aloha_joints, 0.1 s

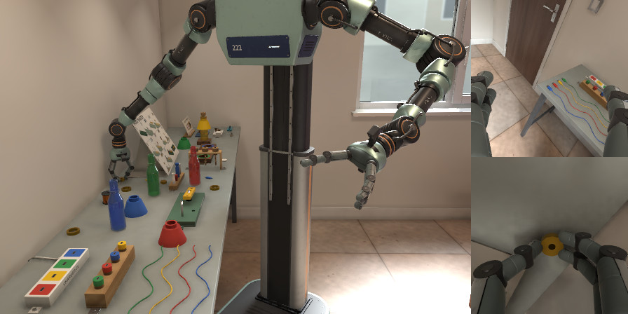R joints -16 48 38 69 -45 -21, 150 -692 20, -4 -8 -100, 90 -44 0, 17, tips 0 -16 145, 12 19 147, -12 18 146. L joints -37 59 105 16 14 142, 467 381 301, 88 -37 -29, -28 -91 31, 126, tips 0 75 145, 12 -74 147, -12 -74 147. Torso joints 917. Base. Camera 1205 618 577, -80 -53 -28, -54 84 -2
[-0.647, 1.034, 1.827, 0.272, 0.246, 2.473, 1.00, 0.000, 0.075, 0.145, 0.012, -0.074, 0.147, -0.012, -0.074, 0.147, -0.276, 0.837, 0.671, 1.204, -0.793, -0.375, 0.14, 0.000, -0.016, 0.145, 0.012, 0.019, 0.147, -0.012, 0.018, 0.146, 0.917, 0.000, 0.000, 0.000]

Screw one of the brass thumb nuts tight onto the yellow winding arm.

[-0.647, 1.034, 1.827, 0.272, 0.246, 2.473, 1.00, 0.000, 0.075, 0.145, 0.012, -0.074, 0.147, -0.012, -0.074, 0.147, -0.280, 0.838, 0.676, 1.203, -0.793, -0.370, 0.02, 0.000, -0.006, 0.141, 0.012, 0.009, 0.143, -0.012, 0.010, 0.143, 0.917, 0.000, 0.000, 0.000]
